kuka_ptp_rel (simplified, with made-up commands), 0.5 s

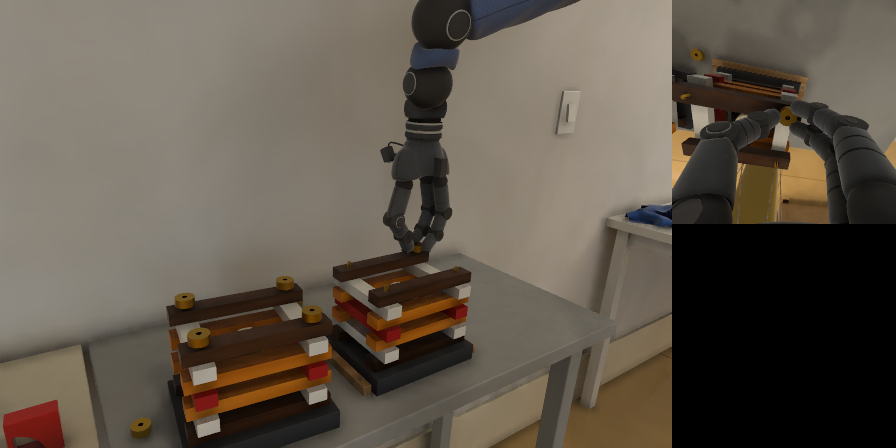R joints 125 46 -130 119 -67 13 -103, 672 -300 178, 1 0 -100, -17 -99 0, 12, tips 0 -16 175, 15 18 177, -15 18 177. Torso joints 630. Base. Camera 261 379 456, 63 -72 -31, -75 -66 2

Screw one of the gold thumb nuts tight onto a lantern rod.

PTP_REL {A1 -1.81, A2 1.17, A3 2.77, A4 -0.29, A5 -2.02, A6 -0.72, A7 52.22}
GRIP(0.0)
